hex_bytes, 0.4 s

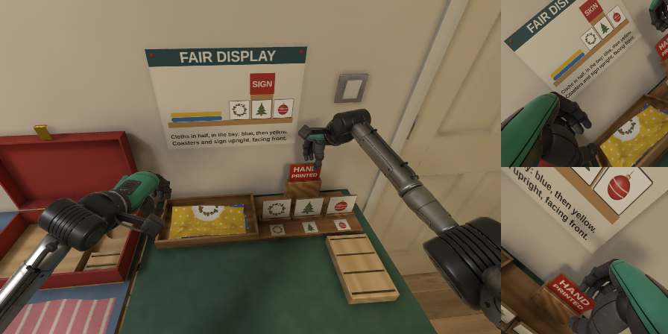R 191 435 605, 0 100 5, -22 -5 97, 37, tips 15 20 125, 21 73 126, 4 72 125, -13 70 122, -27 74 109. L -203 401 395, 7 91 42, -15 42 -89, 22, tips 15 -29 124, 21 -66 126, 4 -65 126, -13 -66 122, -27 -68 109. Base. Head -6 35. Camera 659, 0 60 80, 100 0 0

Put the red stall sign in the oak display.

8833C678E85C7F292C9448008008008008008008008008008008008007F9811803800800800800800800C53800800800800800800800800800800800800800800800800800800800800
